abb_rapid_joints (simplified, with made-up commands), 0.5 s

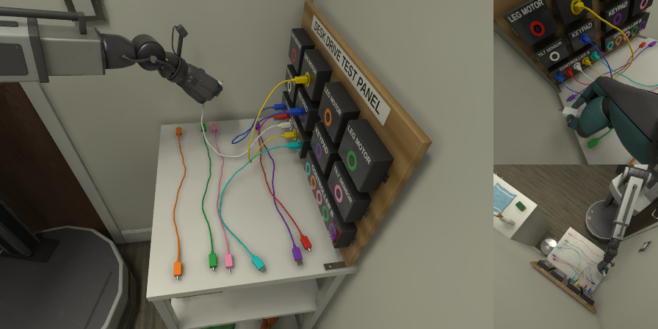R joints -36 77 85 -5 -31 90, 619 449 176, 12 79 -60, 85 -39 -34, 0, tips 16 36 121, 16 63 122, 7 33 70, -8 29 65, -17 31 56. Torso joints 710. Base. Camera 803 -301 644, -8 69 -72, 99 13 2
MoveAbsJ [-36.3,77.1,84.8,-4.9,-30.6,89.5], v10, fine, tool0;
g_MoveTo 0.0;
Set_thumb [15.7,36.0,120.9];
Set_index [15.9,63.0,122.2];
Set_middle [6.7,32.7,70.1];
Set_ring [-7.9,28.8,64.6];
Set_little [-17.0,31.4,56.2];
Set_torso [710.3];
Set_base [0.0,0.0,0.0];

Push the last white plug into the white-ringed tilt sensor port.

MoveAbsJ [-37.3,83.6,145.8,-18.5,-44.7,118.8], v500, fine, tool0;
Set_thumb [16.4,47.0,116.6];
Set_index [17.6,51.4,119.2];
Set_middle [6.7,32.2,70.7];
Set_ring [-8.0,29.0,63.7];
Set_little [-16.6,31.4,56.6];
